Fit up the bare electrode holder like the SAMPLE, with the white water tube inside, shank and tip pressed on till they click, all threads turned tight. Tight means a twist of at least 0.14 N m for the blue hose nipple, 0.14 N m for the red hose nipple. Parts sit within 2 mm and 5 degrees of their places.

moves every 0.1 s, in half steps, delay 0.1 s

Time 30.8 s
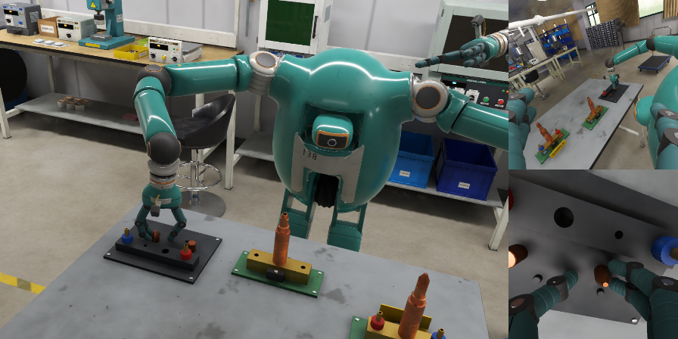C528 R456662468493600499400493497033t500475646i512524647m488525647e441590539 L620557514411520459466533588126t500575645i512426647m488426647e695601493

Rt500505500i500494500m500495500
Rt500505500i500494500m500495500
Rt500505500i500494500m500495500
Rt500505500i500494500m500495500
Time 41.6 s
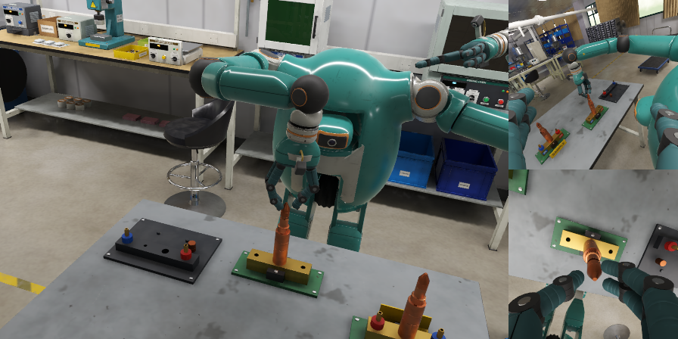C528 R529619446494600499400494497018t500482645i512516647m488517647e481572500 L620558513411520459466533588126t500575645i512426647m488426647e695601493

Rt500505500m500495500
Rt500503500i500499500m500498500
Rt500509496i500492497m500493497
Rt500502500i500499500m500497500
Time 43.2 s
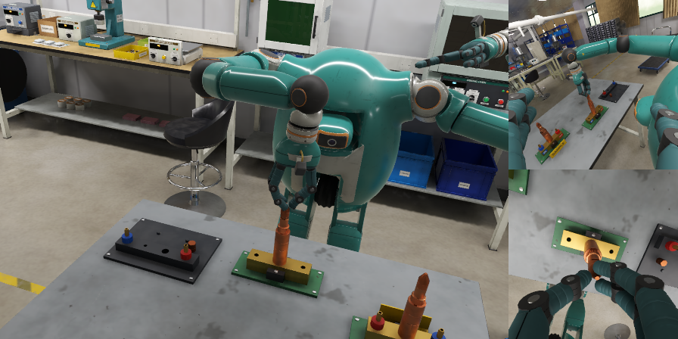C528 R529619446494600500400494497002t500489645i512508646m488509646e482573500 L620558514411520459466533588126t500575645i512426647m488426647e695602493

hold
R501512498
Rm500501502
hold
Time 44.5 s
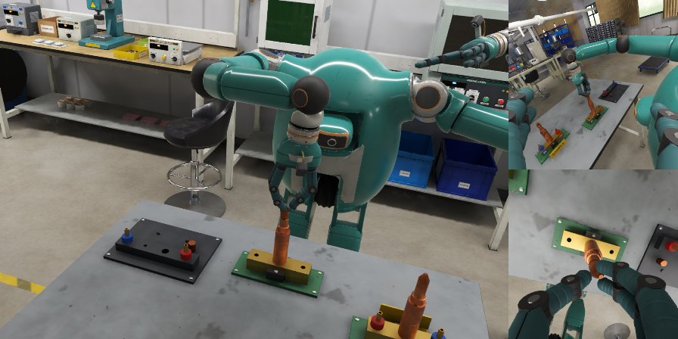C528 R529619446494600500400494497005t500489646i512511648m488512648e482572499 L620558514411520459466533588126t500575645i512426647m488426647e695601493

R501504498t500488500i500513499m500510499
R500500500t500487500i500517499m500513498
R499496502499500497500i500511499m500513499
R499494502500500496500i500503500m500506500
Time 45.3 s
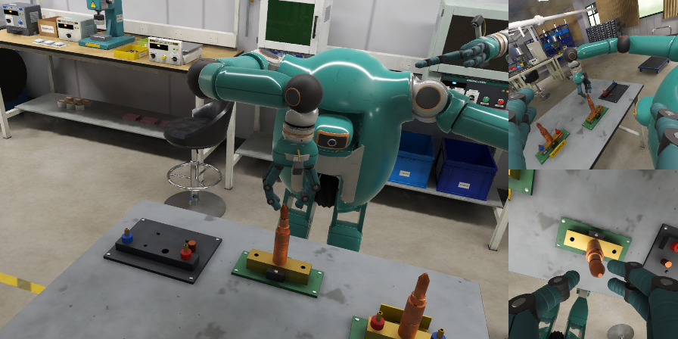C528 R529619446500600500400500497031t500476646i512524647m488524646e480573500 L620558513411520459466533588126t500575645i512426647m488426647e695601493

R498514499500500493500
R497516501500500493500
R497516501501498491500
R496514500
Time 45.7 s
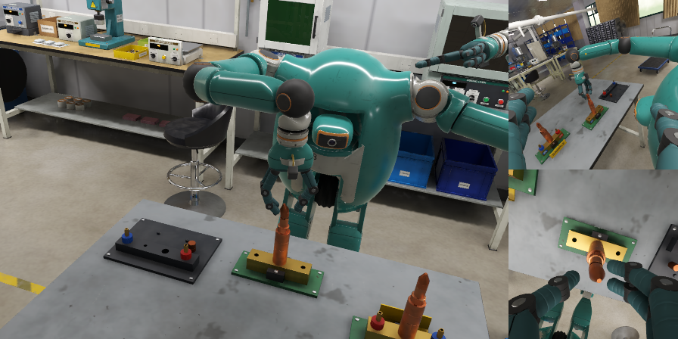C528 R529622446505600500400505497030t500476646i512523647m488523646e477576501 L620558513411520459466533588126t500575645i512426647m488426647e695601493

R497508501500500496500
R500502500
hold
hold
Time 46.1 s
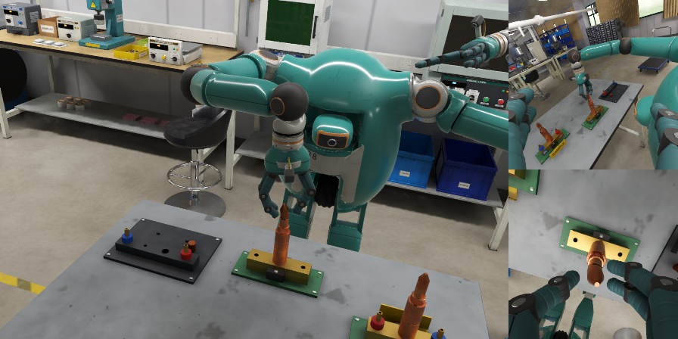C528 R528623446508600500400508497030t500476646i512523647m488523646e476577502 L620558513411520459466533588126t500575645i512426647m488426647e695601493

Rt500505500i500495500m500496500
hold
Rt500505500i500495500m500496500
Rt500505500i500495500m500496500
Rt500505500i500495500m500496500
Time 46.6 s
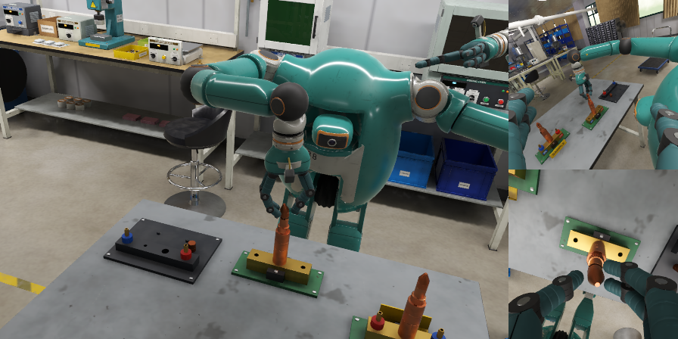C528 R528623446508600500400508497020t500482646i512518647m488519646e476577502 L620558513411520459466533588126t500575645i512426647m488426647e695601493

Rt500505500i500495500m500496500
Rt500505500i500495500m500496500
Rt500504500i500498500m500496500
Rt500500499i500500499m500496501
Rt500508496i500493497m500495498
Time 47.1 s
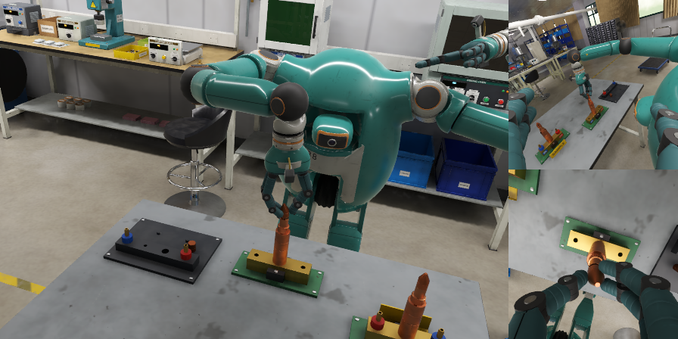C528 R528623446508600500400508497011t500486646i512514647m488515647e476577502 L620558513411520459466533588126t500575645i512426647m488426647e695601493

Rt500523487i500480491m500483492
Rt500528484i500477489m500479489
R500500500t500528484i500477490
Rt500528484i500477489m500479490
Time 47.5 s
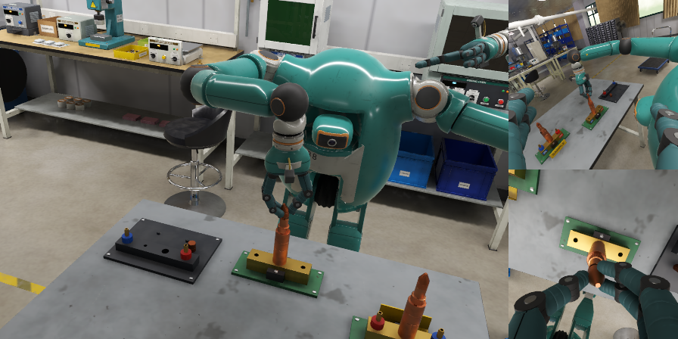C528 R528623446508600500400508497007t500488644i512512646m488513646e476577502 L620558513411520459466533588126t500575645i512426647m488426647e695601493

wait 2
R500500500500500504500t500527485
R503498499500500512500t500526485m500480490
R503498499500500516500
R504498500498500518500
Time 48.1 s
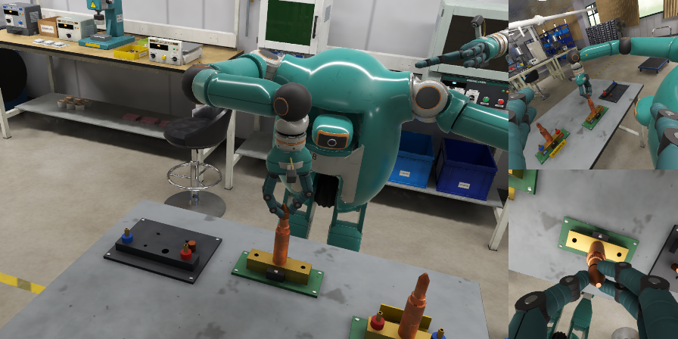C528 R529623446504600500400504497007t500489644i512512646m488513646e477577501 L620558513411520459466533588126t500575645i512426647m488426647e695601493

R504496500498500515500
R502496501498500511500
R502494501500500507500
R502490501
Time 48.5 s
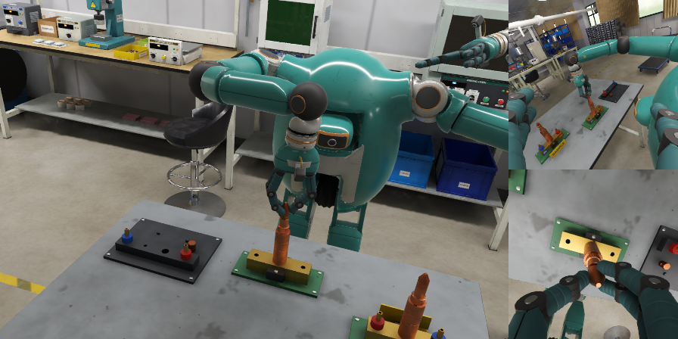C528 R529623446493600499400493497007t500489644i512512646m488513646e481574500 L620558513411520459466533588126t500575645i512426647m488426647e695601493

R500488500500500500500
R500490500
hold
hold
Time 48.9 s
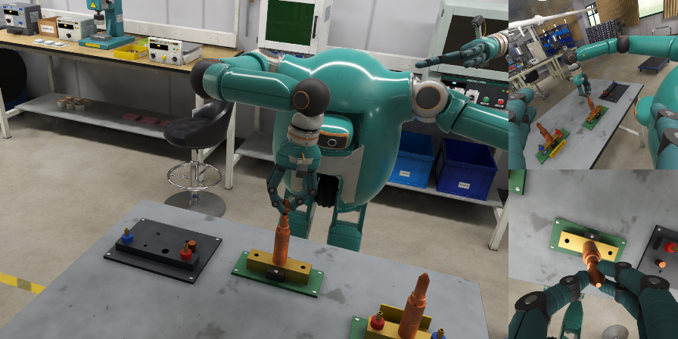C528 R529621446492600499400492497007t500489644i512512646m488513646e482573500 L620558513411520459466533588126t500575645i512426647m488426647e695601493

hold
R500504500
R500510500499500502500
R500512500
R501510498
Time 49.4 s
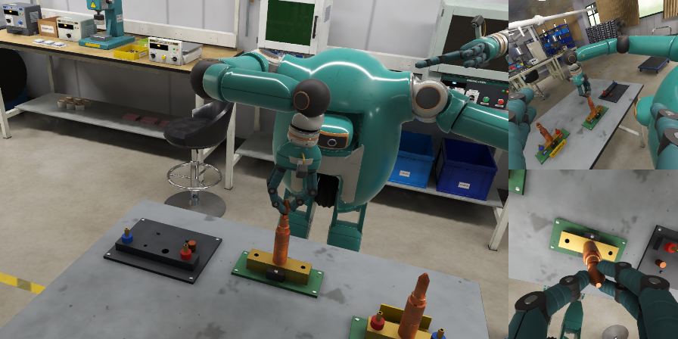C528 R529621446492600499400492497007t500489644i512512646m488513646e482573500 L620558513411520459466533588126t500575645i512426647m488426647e695601493

R501510498
R500510500
Rt500527485i500476489m500478489
R500506500t500531481i500473486m500475487
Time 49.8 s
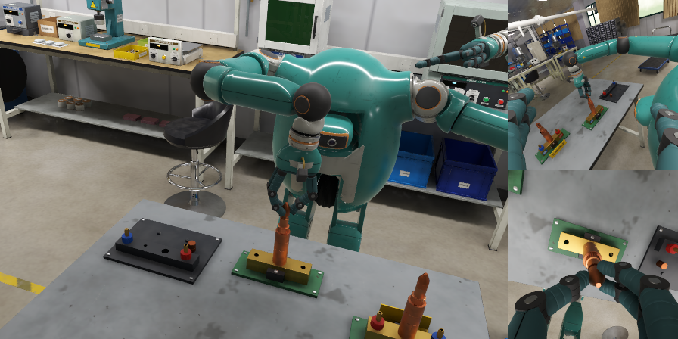C528 R529623446491600498400491497007t500489644i512512646m488513646e482574499 L620558513411520459466533588126t500575645i512426647m488426647e695601493

Rt500534477i500470484m500472484
Rt500535476i500469483m500471483
Rt500534477m500471484
R500508500m500472484
R500512500
R500516500
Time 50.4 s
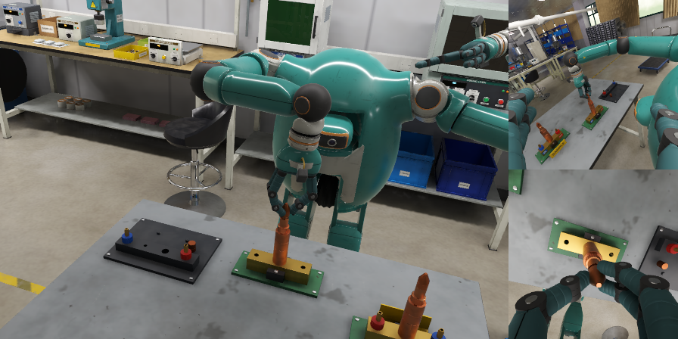C528 R529623446491600498400491497006t500489644i512512646m488512645e482574499 L620558513411520459466533588126t500575645i512426647m488426647e695602493

R500520500
R500524500t500535476i500468482m500471483
R500526500
R500524500t500536474
